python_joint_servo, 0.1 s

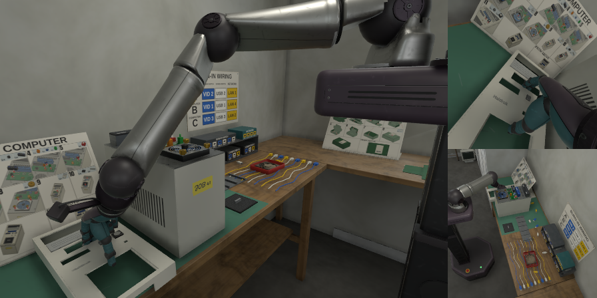R joints -32 95 37 61 65 -50 -60, 502 433 50, 1 0 -100, 100 1 1, 88, tips 15 -4 124, 24 99 125, 6 98 125, -10 40 61, -21 40 55. Torso joints 894. Base. Camera -26 614 422, 63 -73 -26, -76 -65 0
arm.servo_j([-0.550, 1.662, 0.640, 1.069, 1.131, -0.871, -1.046])
arm.gripper.move(0.088)
arm.move_thumb(0.015, -0.004, 0.124)
arm.move_index(0.024, 0.099, 0.125)
arm.move_middle(0.006, 0.098, 0.125)
arm.move_ring(-0.010, 0.040, 0.061)
arm.move_little(-0.021, 0.040, 0.055)
torso.move(0.894)
base.move(0.000, 0.000, 0.000)

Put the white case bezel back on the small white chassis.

arm.servo_j([-0.541, 1.633, 0.644, 1.104, 1.135, -0.883, -1.043])
arm.gripper.move(0.073)
arm.move_thumb(0.016, 0.022, 0.125)
arm.move_index(0.023, 0.085, 0.126)
arm.move_middle(0.006, 0.087, 0.125)
arm.move_ring(-0.010, 0.040, 0.058)
arm.move_little(-0.021, 0.040, 0.053)
